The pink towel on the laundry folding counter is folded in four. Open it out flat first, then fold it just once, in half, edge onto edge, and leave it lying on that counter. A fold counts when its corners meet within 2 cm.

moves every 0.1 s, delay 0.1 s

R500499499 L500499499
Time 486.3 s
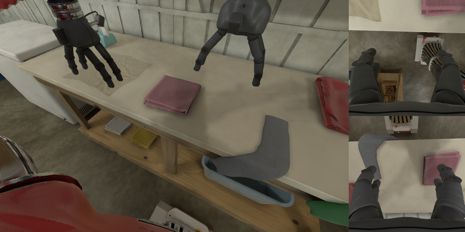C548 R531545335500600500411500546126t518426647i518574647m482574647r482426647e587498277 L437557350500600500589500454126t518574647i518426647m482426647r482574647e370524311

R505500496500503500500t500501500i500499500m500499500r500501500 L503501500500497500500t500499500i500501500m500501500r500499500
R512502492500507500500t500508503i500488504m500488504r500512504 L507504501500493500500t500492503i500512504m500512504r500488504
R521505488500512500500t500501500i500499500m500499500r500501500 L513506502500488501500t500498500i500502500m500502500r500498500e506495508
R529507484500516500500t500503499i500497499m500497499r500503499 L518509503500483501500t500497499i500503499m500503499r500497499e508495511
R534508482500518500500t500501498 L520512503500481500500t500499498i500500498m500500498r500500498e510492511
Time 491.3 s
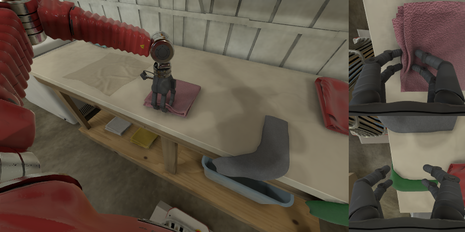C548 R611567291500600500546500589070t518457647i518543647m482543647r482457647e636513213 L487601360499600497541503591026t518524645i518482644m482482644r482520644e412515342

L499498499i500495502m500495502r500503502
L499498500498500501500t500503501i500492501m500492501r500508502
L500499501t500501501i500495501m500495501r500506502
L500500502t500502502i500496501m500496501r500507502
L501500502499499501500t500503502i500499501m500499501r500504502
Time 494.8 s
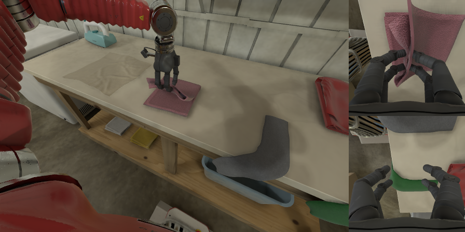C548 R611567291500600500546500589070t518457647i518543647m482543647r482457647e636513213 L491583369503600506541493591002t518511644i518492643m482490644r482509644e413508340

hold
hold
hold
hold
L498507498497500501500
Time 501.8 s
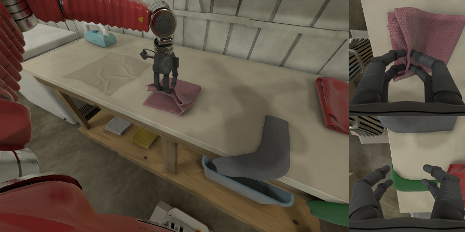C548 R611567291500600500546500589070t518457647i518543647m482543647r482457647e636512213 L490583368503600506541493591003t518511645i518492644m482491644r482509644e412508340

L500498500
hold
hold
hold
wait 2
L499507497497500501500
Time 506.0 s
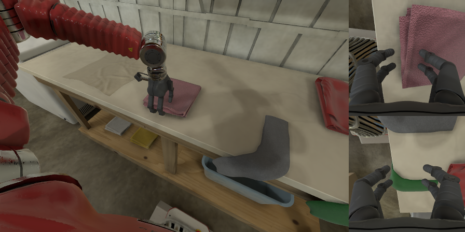C548 R611567291500600500546500589070t518457647i518543647m482543647r482457647e636513213 L485598357504599511537488592051t518533646i518466646m482467646r482534646e406513339

L499508499t500488497i500516496m500517496r500483496e499511502
L500504500t500475492i500534488m500534487r500466488
L500502501501500499500t500465485i500545477m500545477r500453477
L500501501t500474489i500534484m500533483r500465483
L500500501t500483493i500521490m500522489r500475488
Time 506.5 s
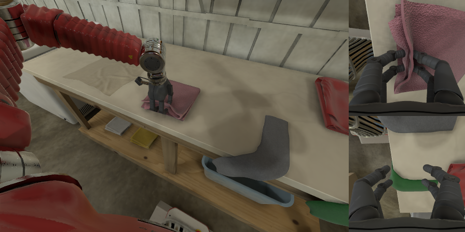C548 R611567291500600500546500589070t518457647i518543647m482543647r482457647e636513213 L485601358505599513536486592007t518514642i518491640m482490640r482513641e405518339

L500499501t500492498i500511497m500512497r500485496
L500499502498500501500t500504503i500495504m500495504r500502503
L500499502496500502500t500511504i500485506m500486506r500512505
L500499501494500503500t500512504i500484506m500485505r500513504
L500498501491500504500t500512503i500485503m500486503r500514503
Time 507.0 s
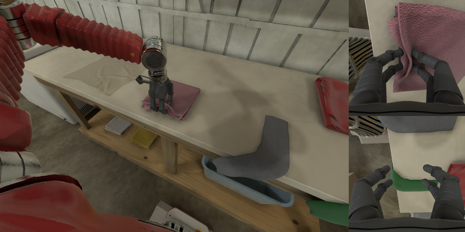C548 R611567291500600500546500589070t518457647i518543647m482543647r482457647e636513213 L486601359504599510537490592020t518518645i518483645m482482645r482516644e406518340

L500498502489500504500t500508502i500496501m500496501r500511503
L501498503487500505500t500505502i500501500m500501500
L501498504486500506500t500500501i500505499m500505499r500500501
L501498504485500506500t500492498i500513496m500513496r500489497
L501498503485500506500t500484495i500522492m500522492r500478493
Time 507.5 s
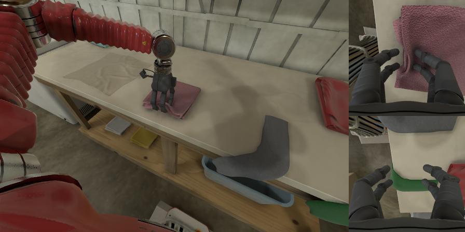C548 R611567291500600500546500589070t518457647i518543647m482543647r482457647e636513213 L486599360495599488536513592031t518523647i518477647m482477647r482523646e413518343

L501499502485500506500t500481493i500525490m500525490r500474490
L501498502487500505500t500488496i500515495m500515495r500484494
Lt500496499i500504500m500506499r500493498
Lt500499501i500500501m500502501r500497500
L500499499499500500500t500500501i500498502m500500501r500499501
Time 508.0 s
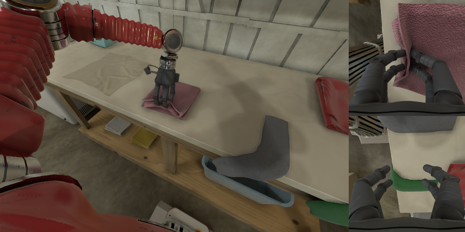C548 R611567291500600500546500589070t518457647i518543647m482543647r482457647e636513213 L486599360488594469534533588005t518512644i518491643m482490643r482511643e422520346

Lt500501501i500497502m500499501r500500501
L500499499500500500500m500499501r500500501
Lt500501501i500498501m500499501r500501501
Li500498501m500499501r500502501
Lt500501501
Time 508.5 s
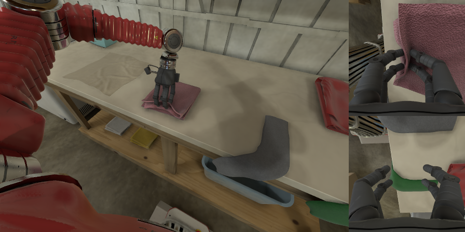C548 R611567291500600500546500589070t518457647i518543647m482543647r482457647e636513213 L486599360488594469534534588009t518513645i518488645m482487645r482511645e422520346

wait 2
Lt500503501i500498501m500498500r500503501
L499499498t500510501i500491501m500491501r500510502
L499499497501500499500t500516501i500484501m500485501r500517502
L499499497503500499500t500517501i500484500m500484500r500518501
L498500496505500498500t500515501i500489500m500489500r500518500
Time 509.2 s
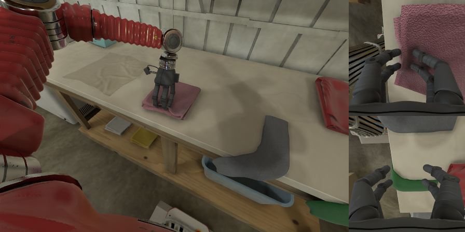C548 R611567291500600500546500589070t518457647i518543647m482543647r482457647e636513213 L486598360488595470535533588029t518522646i518477647m482477647r482519646e421520346

L498501496506500498500t500512501r500516500e490494496
L498502496506500498500t500511501r500514501
L498502497505500498500r500512501
L498502497505500498500
L498503497505500498500
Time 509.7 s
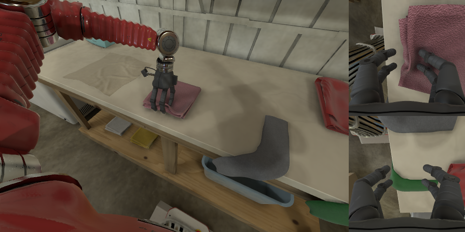C548 R611567291500600500546500589070t518457647i518543647m482543647r482457647e636513213 L485599358492598479536522591048t518533646i518469647m482469647r482533646e417517344

L498503496507500497500t500497500i500507499m500507499r500496500
L497503495509500496500t500489498i500516496m500516496r500484498
L497504494511500496500t500481496i500525492m500525492r500474494
L496505494513500495500t500482495i500522492m500522492r500475493
L497504494514500495500t500490498i500511497m500511497r500486497
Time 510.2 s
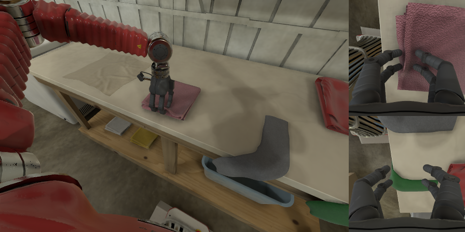C548 R611567291500600500546500589070t518457647i518543647m482543647r482457647e636513213 L485600356498600494536506593026t518525645i518482643m482482643r482523644e410517341

L498503496513500495500t500497501i500501502m500501502r500497501
L499502497509500496500t500500502i500496504m500497504r500501502
L500502498504500498500t500501502i500495504m500496504r500502502
Li500495503m500496503r500502502
Lt500501501m500497502r500503502
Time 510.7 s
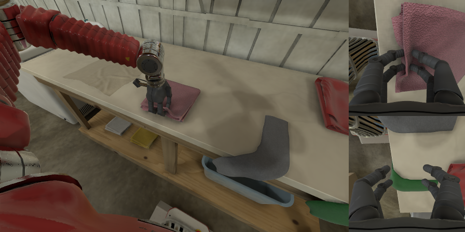C548 R611567291500600500546500589070t518457647i518543647m482543647r482457647e636513213 L484601355505599514536485592011t518517644i518490643m482489643r482514643e403518339

Lt500502501i500496502m500497502r500504502
L500499500498500501500m500497502r500504502
L500493502495500502500m500497501
L501490502494500503500t500503501i500497501m500496501r500504502
L501493502496500502500t500509502i500490502m500489502r500510502e505493501
Re499498501 Lt500518501i500480501m500480501r500519501
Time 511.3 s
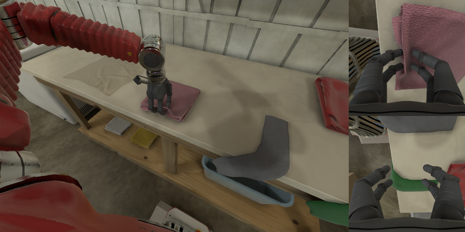C548 R611567291500600500546500589070t518457647i518543647m482543647r482457647e636513213 L484599356503600508536491593018t518518645i518485646m482485646r482517645e405517339

Lt500520501i500477501m500477501r500521501
hold
Lr500509500
L500499499
hold
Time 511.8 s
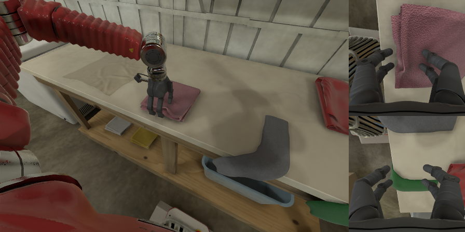C548 R611567291500600500546500589070t518457647i518543647m482543647r482457647e636512213 L485598356502600507536493593063t518540647i518461647m482461647r482538647e406515339

L499496499
L499489498
L499483497
L498482497
L498485497
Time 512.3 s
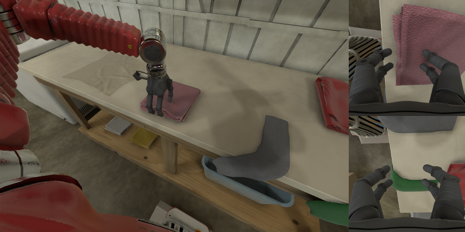C548 R611567291500600500546500589070t518457647i518543647m482543647r482457647e636512213 L484595355503600507536492593064t518540647i518460647m482460647r482540647e405514338

hold
hold
hold
hold
L499506498499500500500
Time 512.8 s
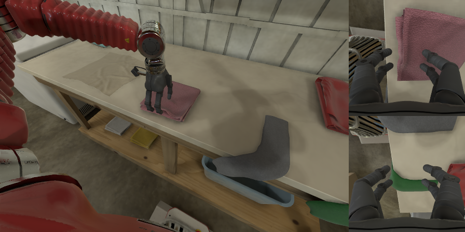C548 R611567291500600500546500589070t518457647i518543647m482543647r482457647e636512213 L484591355503600507536493593065t518540647i518460647m482460647r482540647e404513337

L499513497498500500500
L499515497
L499514498
L500511498
L499509497
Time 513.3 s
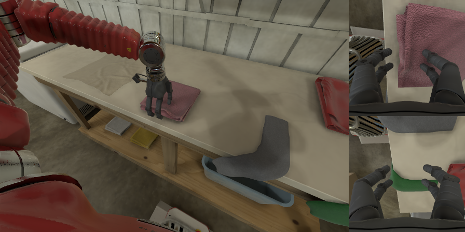C548 R611567291500600500546500589070t518457647i518543647m482543647r482457647e636512213 L484598354502600505536494593065t518540647i518460647m482460647r482540647e404516338

L496505492
L493501486
L491500483
L490500482499500501500
L491500483r500498500e492500496
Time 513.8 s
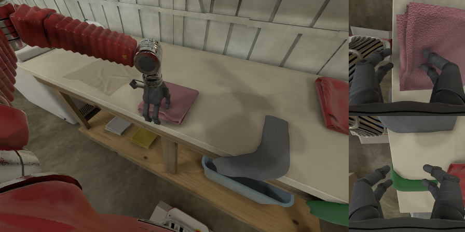C548 R611567291500600500546500589070t518457647i518543647m482543647r482457647e636512213 L481600348503600506536494593066t518542647i518460647m482460647r482542647e402517338

L491498485t500498500e491498495
L492490490500500500500r500497500e491497494
L492484497502500499500e489497492
L486489505509500497500e475507486
L478499509514500495500r500500499e463523479
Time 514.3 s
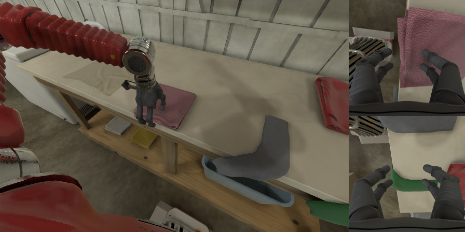C548 R611567291500600500546500589070t518457647i518543647m482543647r482457647e636512213 L477596344504600509536491593064t518540647i518460647m482460647r482540647e396516334

L473504509517500493500t500501500r500501500
L475505508517500493500
L486508504513500495500
L495510500509500497500
L499507499505500498500
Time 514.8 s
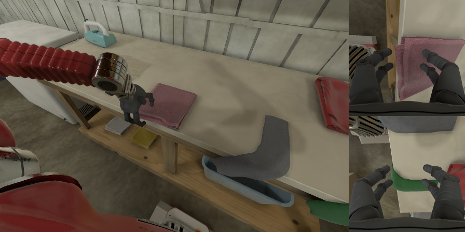C548 R611567291500600500546500589070t518457647i518543647m482543647r482457647e636512213 L466599349514593535534462586065t518541647i518460647m482460647r482541647e378528322

hold
hold
hold
L500499500
hold
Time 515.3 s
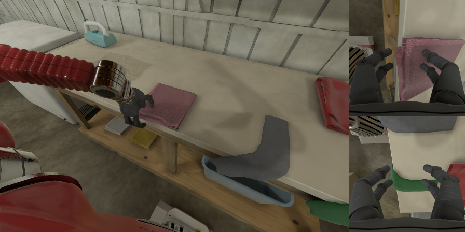C548 R611567291500600500546500589070t518457647i518543647m482543647r482457647e636512213 L466601349515591537533460585065t518541647i518460647m482460647r482541647e377530320

L501499501
L502500504
L504500507
L504499507
L503497505
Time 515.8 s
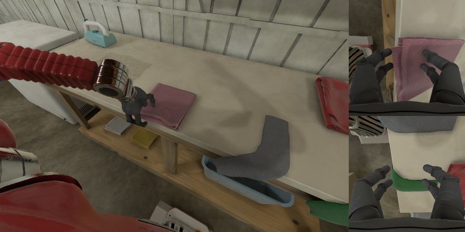C548 R611567291500600500546500589070t518457647i518543647m482543647r482457647e636512213 L468601351515592537533460585065t518541647i518460647m482460647r482541647e379529322

L501495503
L500493501
L500492500
L500491500
L501490501
